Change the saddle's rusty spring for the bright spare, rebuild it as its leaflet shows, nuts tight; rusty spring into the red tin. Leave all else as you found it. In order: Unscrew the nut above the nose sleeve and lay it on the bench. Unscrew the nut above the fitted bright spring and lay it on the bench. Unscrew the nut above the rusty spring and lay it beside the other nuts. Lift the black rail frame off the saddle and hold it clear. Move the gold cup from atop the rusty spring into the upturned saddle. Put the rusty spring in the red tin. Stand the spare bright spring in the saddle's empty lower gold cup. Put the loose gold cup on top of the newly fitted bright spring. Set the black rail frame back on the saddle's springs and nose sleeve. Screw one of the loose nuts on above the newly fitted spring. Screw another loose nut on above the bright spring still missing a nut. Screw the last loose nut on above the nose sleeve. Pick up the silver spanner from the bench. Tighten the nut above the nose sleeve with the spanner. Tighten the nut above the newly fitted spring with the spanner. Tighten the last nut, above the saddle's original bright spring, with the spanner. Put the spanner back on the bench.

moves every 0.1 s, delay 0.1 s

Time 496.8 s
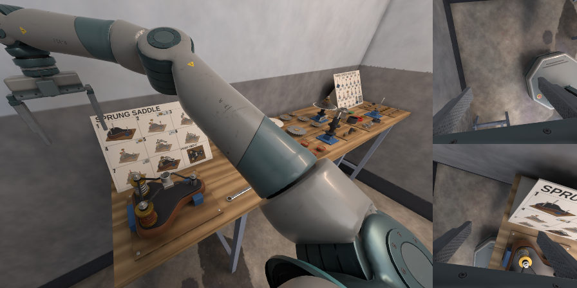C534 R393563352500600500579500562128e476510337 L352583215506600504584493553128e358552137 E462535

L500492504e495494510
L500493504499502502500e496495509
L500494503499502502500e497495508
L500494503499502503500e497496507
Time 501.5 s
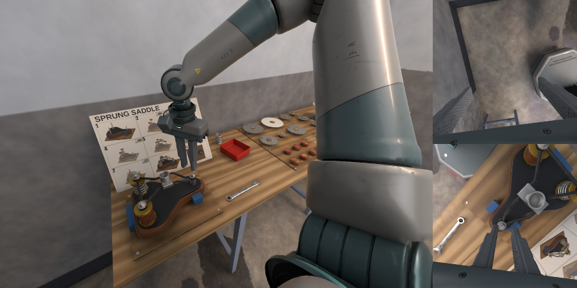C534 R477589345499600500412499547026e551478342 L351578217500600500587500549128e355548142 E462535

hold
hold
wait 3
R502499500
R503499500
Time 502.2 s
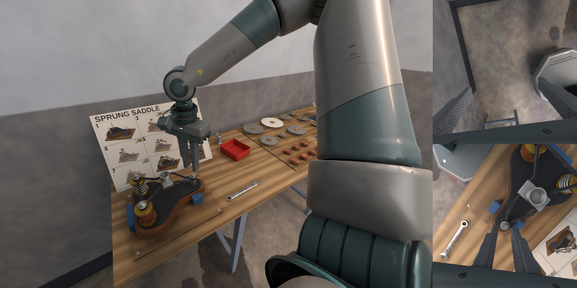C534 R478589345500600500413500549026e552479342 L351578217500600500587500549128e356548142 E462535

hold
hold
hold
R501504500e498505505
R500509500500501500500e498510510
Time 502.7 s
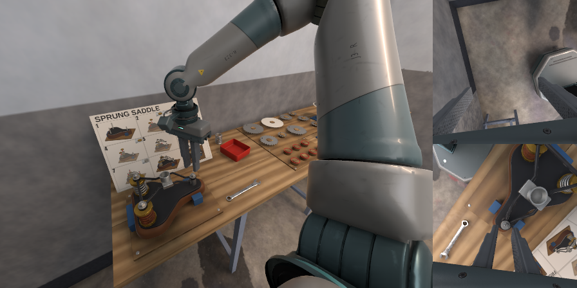C534 R478589345500600500413500549026e552479342 L351578217500600500587500549128e356548142 E462535

R500518499e497518517
R500523500e497522521
R501522500e497522520
R501517500e499518517
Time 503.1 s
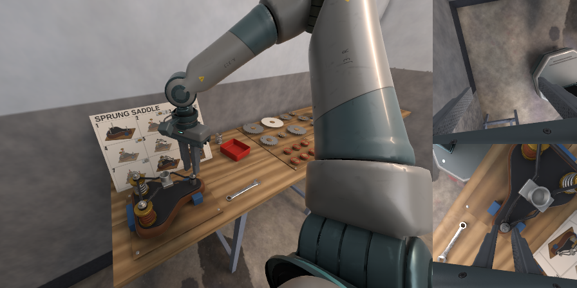C534 R478595345501600500413500550026e551485348 L351578217500600500587500549128e355548142 E462535

hold
hold
hold
hold
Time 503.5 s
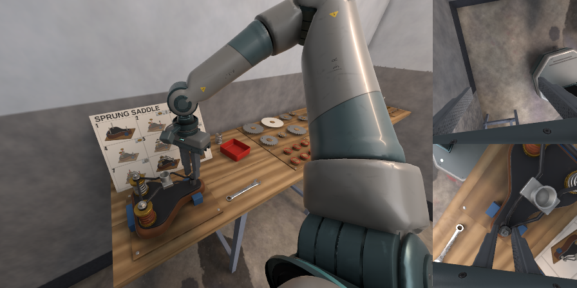C534 R478598345500600500413500550026e551488350 L351578217500600500587500549128e356548142 E462535

R501500500500500500474
hold
hold
hold
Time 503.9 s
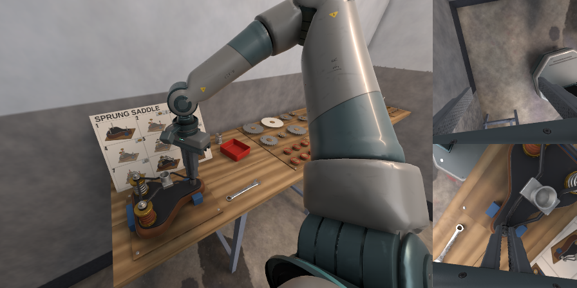C534 R478598345500600500413500550012e551488350 L351578217500600500587500549128e356548142 E462535

R501500500500487500500e507516512
R501500499500465500500e517543530
R501500500500444501500e523567542
R501500500499432501500e519564538
R501500500499428501500
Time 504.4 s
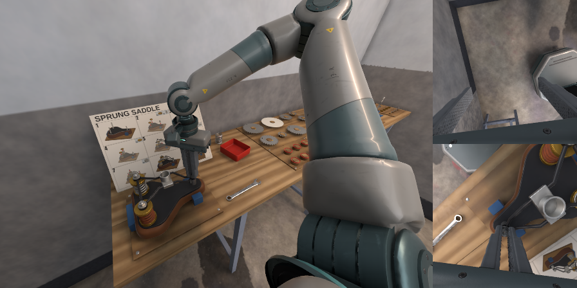C534 R478598345501600501401501512012e557503360 L351578217500600500587500549128e356548141 E462535

R501500500499427501500
R501500500500427501500
R501500500499427500500e503518508
R501500500499428500500
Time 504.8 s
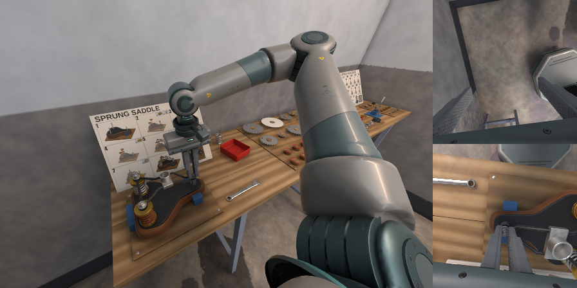C534 R478598345500600501432500427012e559512365 L351578217500600500587500549128e356548141 E462535

R501500500499428500500
R501500500500428500500e501514506 L501499500
R501500500500427500500
R501500500500427500500
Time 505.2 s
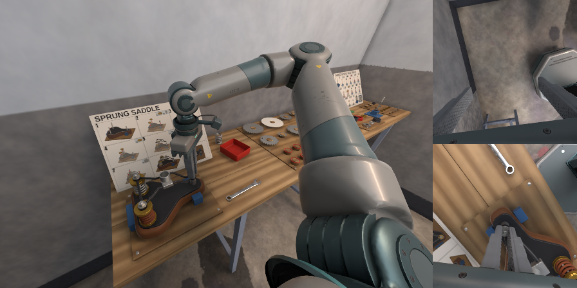C534 R478598345500600500497500400012e559517367 L351578217500600500587500549128e355548142 E462535

R501500500500427500500e499514505
R501500499499427500500
R501500499499427500500e499511504
R501500499499427500500
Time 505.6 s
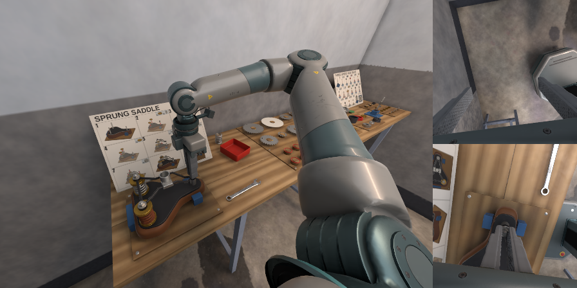C534 R478598345500600500579500439012e559521368 L351578217500600500587500549128e355548142 E462535

R501500499500427500500
R501500499500428500500e498512504
R501500499500428500500
R501500499500428500500e498509503
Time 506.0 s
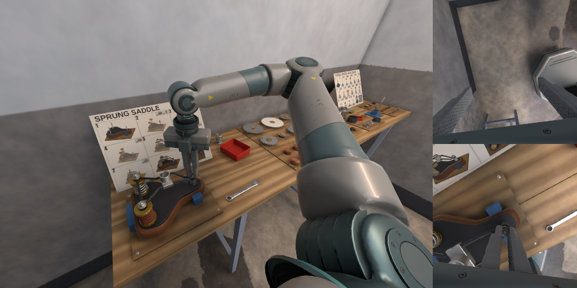C534 R478598345500600500598500518012e559525369 L351578217500600500587500549128e355548141 E462535

R501500499500427500500
R501500499500427500500
R502500499500427500500e498511503
R502500499500440500500
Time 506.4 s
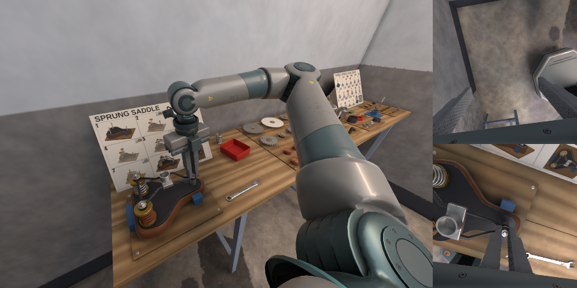C534 R478598345500600500561500579012e559529371 L351578217500600500587500549128e356548141 E462535

R502500499500462500500
hold
hold
hold
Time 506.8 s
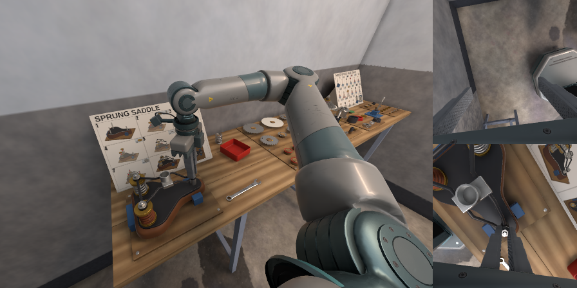C534 R478598345500600500522500598012e559530371 L351578217500600500587500549128e356548141 E462535

hold
R501499500500500500500
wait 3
R501499500500500500510
R502499500500500500509
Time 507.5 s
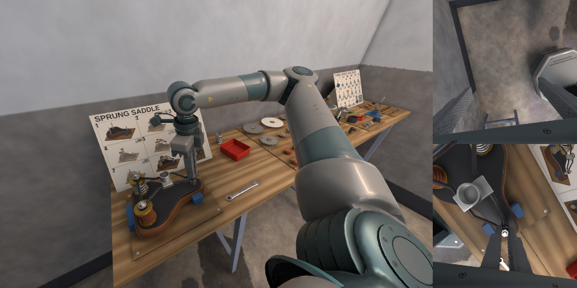C534 R478598345500600500521500598021e559530371 L351578217500600500587500549128e356548142 E462535

hold
hold
R501500499500502500500
R501500499500520500500
R501500499500544500500e499495499
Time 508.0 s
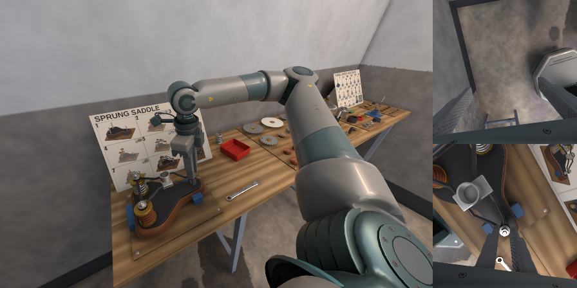C534 R478598345500600500526500597021e559530371 L351578217500600500587500549128e355548142 E462535

R501500500500563500500
R501499500500572500500e500489497
R502500500500575500500
R501499499500576500500e499486496
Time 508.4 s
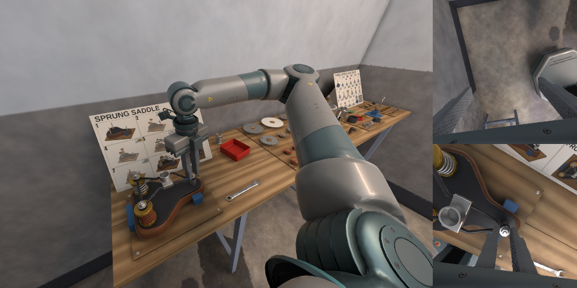C534 R478598345500600500579500561021e559527370 L351578217500600500587500549128e355548142 E462535

R501499499500576500500
R501499499500576500500
R501499500500576501500e501489496
R501500500500576501500
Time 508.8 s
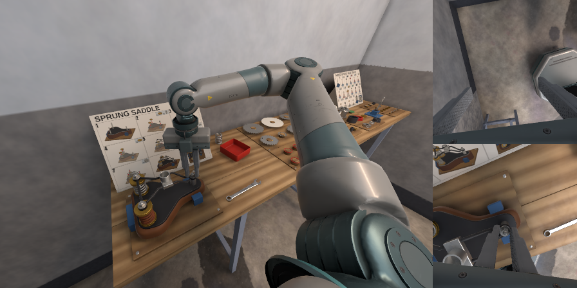C534 R478598345501600500598499478021e559523369 L351578217500600500587500549128e356548142 E462535

R501499500500576501500e500486495
R501499499500576500500
R501499500500576500500e499485495
R501499500500576500500
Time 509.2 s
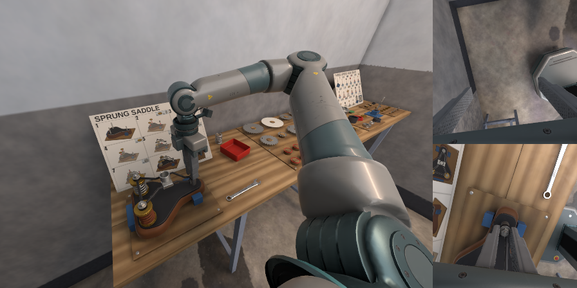C534 R478598345500600500536500407021e559519367 L351578217500600500587500549128e355548142 E462535

R502499500500576500500e499486494
R502499500500575500500
R502500500500575500500e499485494
R501499500501575501500
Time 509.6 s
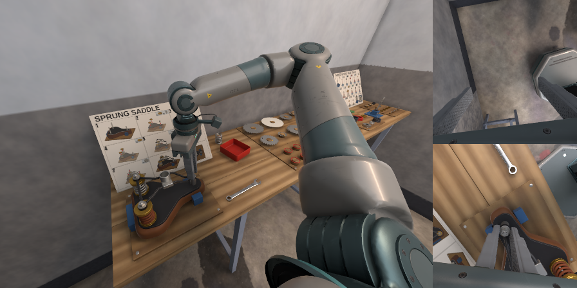C534 R478598345500600500452500412021e559514365 L351578217500600500587500549128e355548142 E462535

R501499499501576500500e496482493
R501499499500576500500
R501499499500576500500e495482492
R501500500500576500500
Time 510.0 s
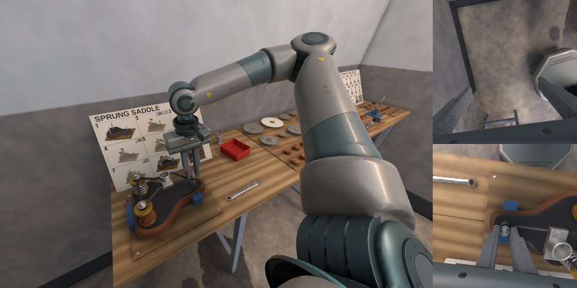C534 R478598345500600500405500470021e558509363 L351578217500600500587500549128e356548142 E462535

R501499500500576500500e494480490
R501499500500574500500
R501499500500556500500
R502499500500533500500
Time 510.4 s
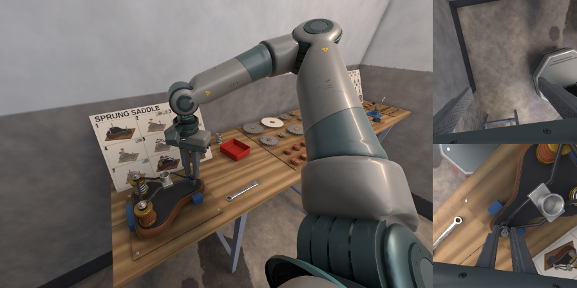C534 R478598345500600500415500553021e557502360 L351578217500600500587500549128e356548142 E462535

hold
hold
hold
hold
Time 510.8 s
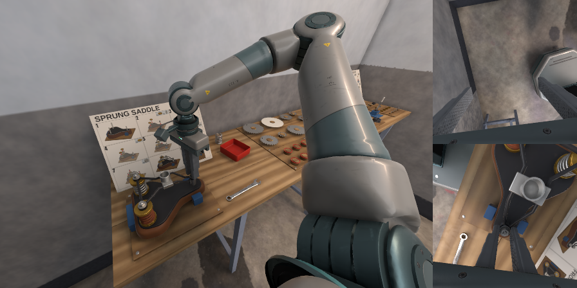C534 R478598345500600500427500568021e557502360 L351578217500600500587500549128e355548142 E462535

R501500500501499500479
hold
hold
R501500499500500500500
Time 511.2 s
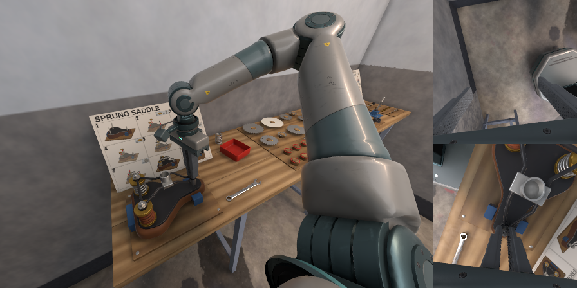C534 R478598345500600500426500567012e557502360 L351578217500600500587500549128e355548142 E462535

R501500499500491500500
R501500499500468500500e503520511
R501499499500445500500
R501499499500431500500
R501499499500427500500
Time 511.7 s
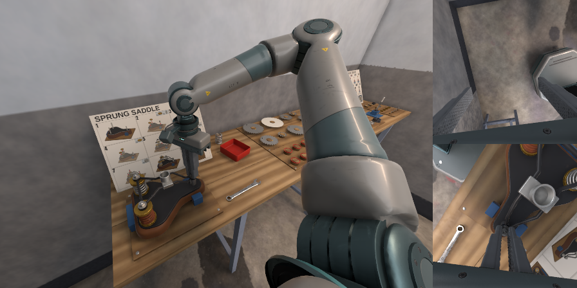C534 R478598345500600501406500535012e558508363 L351578217500600500587500549128e356548141 E462535

R501499499500426500500e501518508
R501499499499427500500
R501499499499426500500
R501499499499427500500e501515506
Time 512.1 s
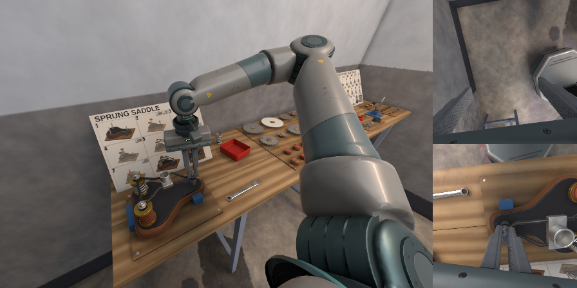C534 R478598345500600501412500453012e559514365 L351578217500600500587500549128e356548141 E462535

R501499499500426500500
R501499499500426500500
R501499499499426500500e500514506
R501499499499427500500
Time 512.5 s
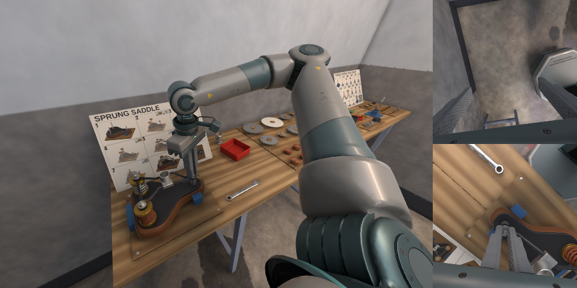C534 R478598345500600500477500403012e559519367 L351577217500600500587500549128e356548141 E462535

R501499499499427500500
R501499500500427500500e499512504
R501499500500426500500
R501499500500426500500
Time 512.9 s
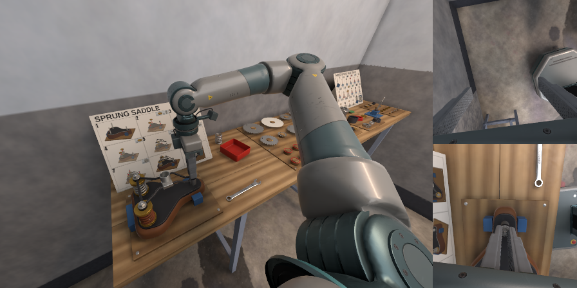C534 R478598345500600500557500418012e559523369 L351578217500600500587500549128e356548141 E462535

R501499500500426500500e498512504
R501499500500426500500
R501499500500426500500e498509503
R501499500500427500500
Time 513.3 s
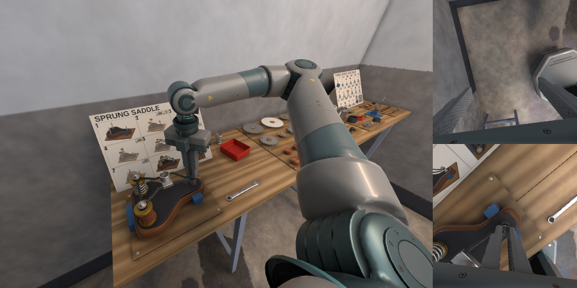C534 R478598345500600500599500489012e559527370 L351578217500600500587500549128e355548142 E462535

R501499500500427500500
R501499500500427500500e497511503
R501499500500426500500
R501499500500426500500e498508502
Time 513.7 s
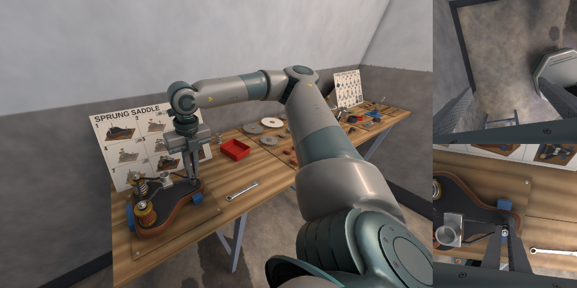C534 R478598345500600500567500575012e559531371 L351578217500600500587500549128e355548141 E462535

R501499500500433500500
R501499500500454500500
hold
hold
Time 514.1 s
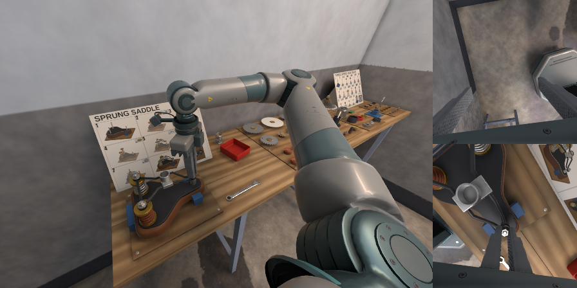C534 R478597345501600500514500599012e558533372 L351577217500600500587500549128e355548142 E462535

hold
hold
R501499500500500500510
R501499500500500500509
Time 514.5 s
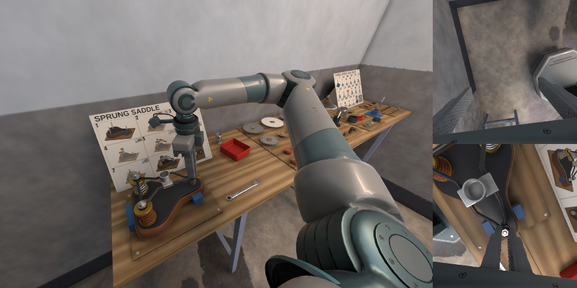C534 R478597345501600500511500599022e558533372 L351577217500600500587500549128e355548142 E462535

hold
R501500499
R501500499500501500500
R501500499500517501500
R501499500500541501500e501493498
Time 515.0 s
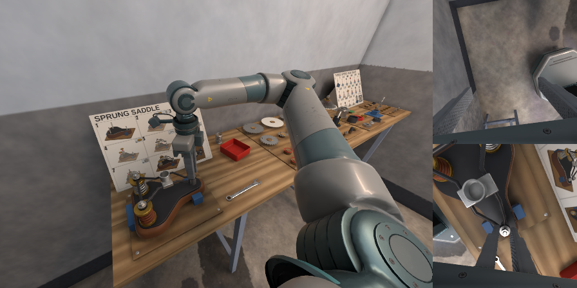C534 R478598345500600500520500598021e558533372 L351577217500600500587500549128e355548142 E462535

R501499500500562500500
R501499500500572500500
R501500499500575500500e499488497
R501500499500576500500
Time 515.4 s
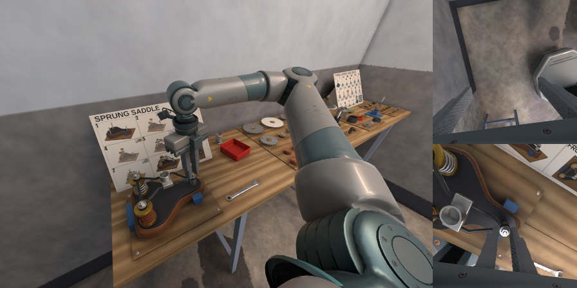C534 R478598345500600500585500553021e559530371 L351578217500600500587500549128e356548142 E462535

R501499499500576500500
R502499499500576500500e501490497
R501499500500576500500
R501499500500576500500e501489497
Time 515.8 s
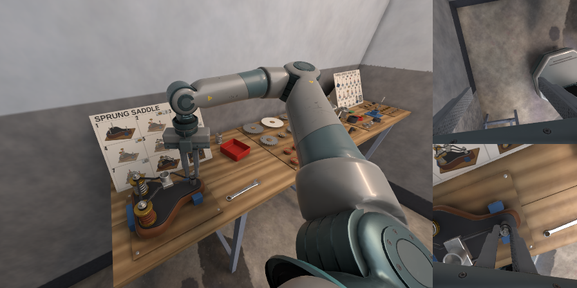C534 R478598345501600500598499480021e559526370 L351578217500600500587500549128e355548142 E462535

R501499500500575501500e501487496
R501499500500575501500
R502499500500576500500
R501499499500576500500e499488496
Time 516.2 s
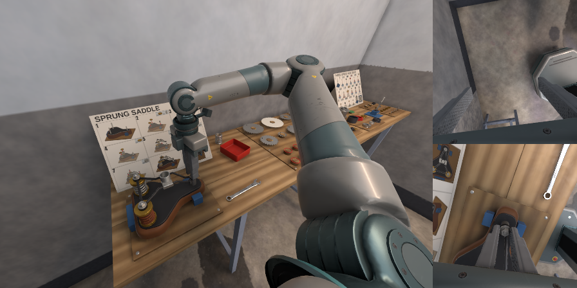C534 R478598345500600500538500407021e559522369 L351578217500600500587500549128e355548142 E462535

R501499500500576500500
R501499500500576500500e499484494
R501499500500576500500
R502499500500576500500
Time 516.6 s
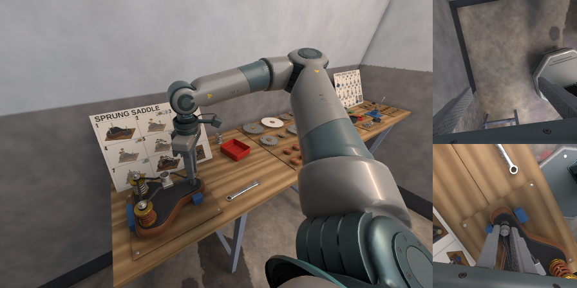C534 R478598345500600499463500407021e559517367 L351578217500600500587500549128e356548142 E462535

R501500500501576500500e498485494
R501500500501576500500
R501499499501575500500e496482493
R501499499500575500500
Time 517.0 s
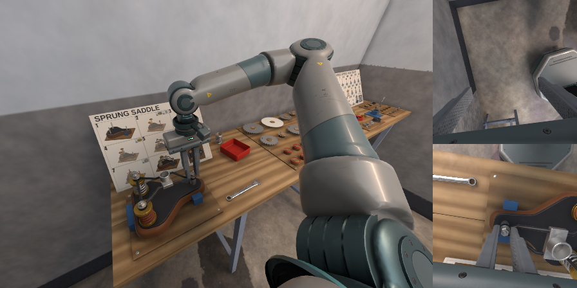C534 R478598345500600500402500479021e559512365 L351578217500600500587500549128e355548142 E462535

R502499499500576500500e497482492
R502500500500575500500
R501499500500559500500
R501499500500535500500
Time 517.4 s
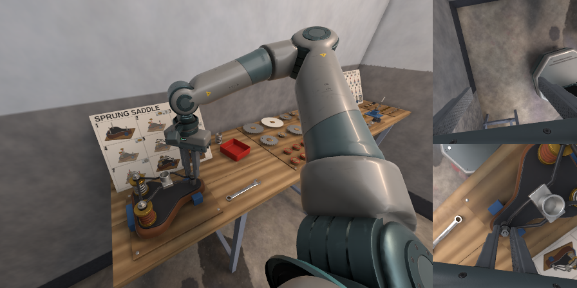C534 R478598345500600500413500549021e558507362 L351578217500600500587500549128e355548142 E462535

hold
hold
hold
hold
R501499500500500500479
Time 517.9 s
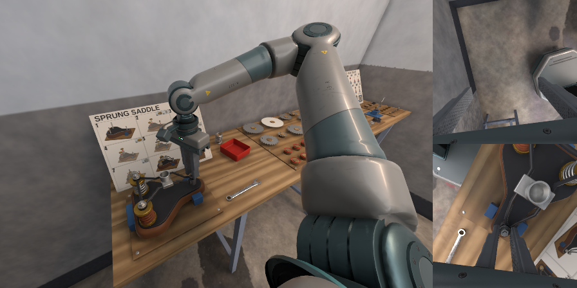C534 R478598345500600500420500560021e558506362 L351577217500600500587500549128e355548142 E462535

hold
hold
hold
R501499500500492501500
R501499500500470501500e500506503
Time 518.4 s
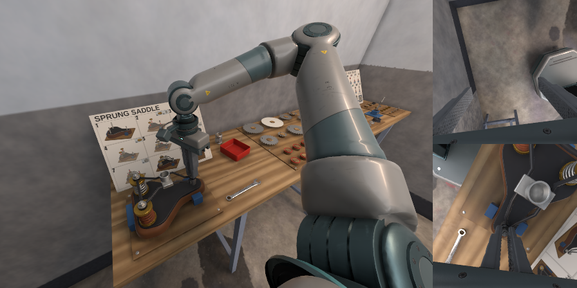C534 R478598345500600500419500559012e558506362 L351577217500600500587500549128e355548142 E462535

R501499500500448501500
R501499500500432501500
R501499500500426500500e501517508
R501499500500424500500
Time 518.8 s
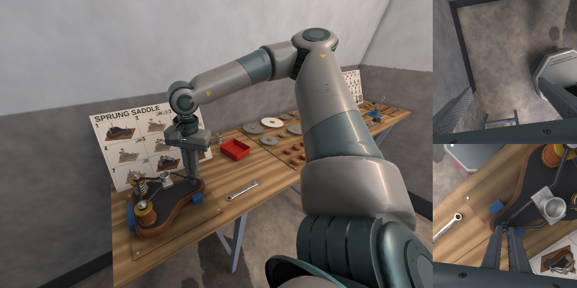C534 R478598345500600500400500507012e559511364 L351578217500600500587500549128e356548142 E462535

R501499500500424501500e501515506
R501499500500424501500
R501499500500424501500
R501499500500424500500e500515506
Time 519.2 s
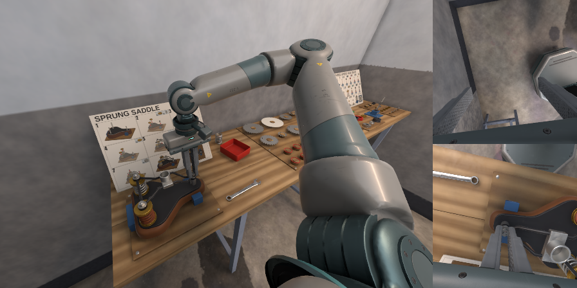C534 R478598345500600500439500420012e559516366 L351578217500600500587500549128e356548142 E462535

R501499500500424500500
R501499500500424500500e500512505
R501499500500424500500
R501499499500424500500e499512505
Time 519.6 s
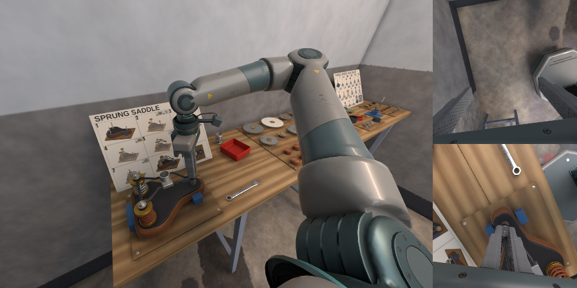C534 R478598345500600500511500401012e559520368 L351578217500600500587500549128e355548142 E462535

R501499499500424500500
R501499499500423500500e499512504
R501499499500423500500
R501499500500424500500e498511503
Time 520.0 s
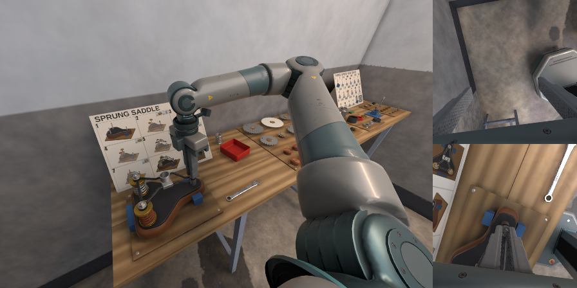C534 R478598345500600500584500445012e559525369 L351578217500600500587500549128e356549141 E462535

R501499500500424500500
R501499500500424500500e498510503
R501499500500424500500
R501499500500424500500
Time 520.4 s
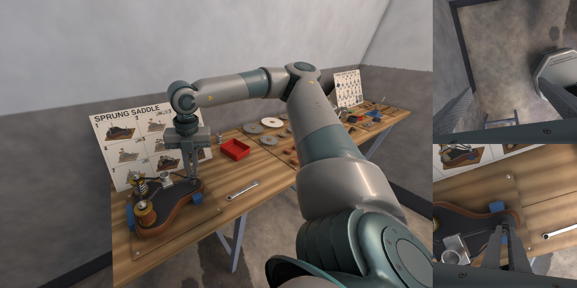C534 R478598345500600500592500540012e559529371 L351578217500600500587500549128e355548142 E462535

R501499500500424500500e497511503
R501499500500425500500
R501499500500431500500
R501499500500452500500
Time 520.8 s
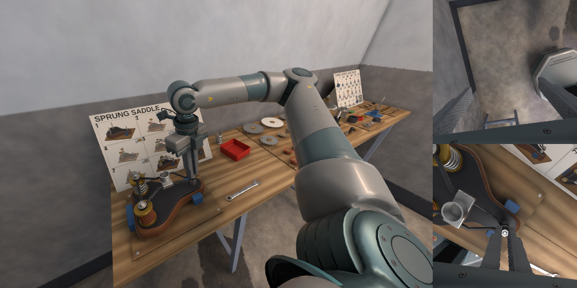C534 R478597345500600500539500592012e559533372 L351578217500600500587500549128e355548142 E462535

hold
hold
hold
hold
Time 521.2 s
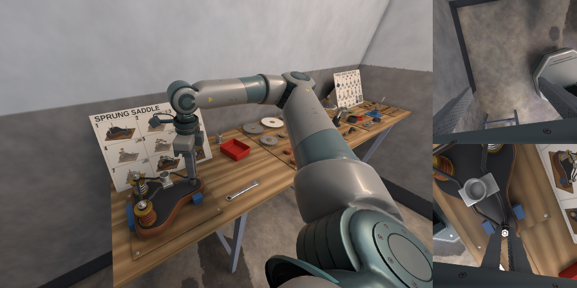C534 R478597345500600500509500600012e559534372 L351578217500600500587500549128e355548142 E462535

R501499500500500500510
R501499500500500500509
hold
R501499499500514500500e499495499
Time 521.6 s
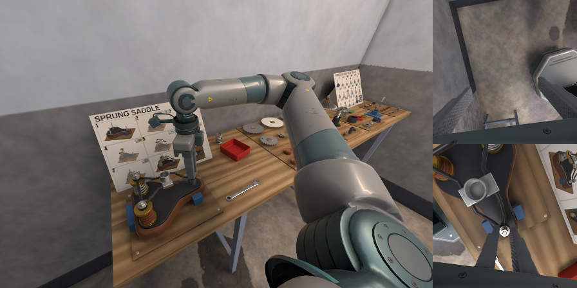C534 R478597345500600500509500600021e558534372 L351578217500600500587500549128e356548142 E462535

R501499499500537500500
R501499499500558500500e499488497
R501500499500569500500
R501499500500572500500
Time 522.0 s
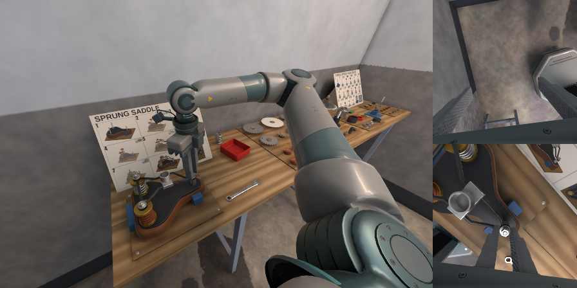C534 R478597345500600500558500582021e559531371 L351578217500600500587500549128e356548142 E462535

R502500500500572500500e501490497
R502499500500573500500
R501499499500573500500
R501499499500573500500e500489497
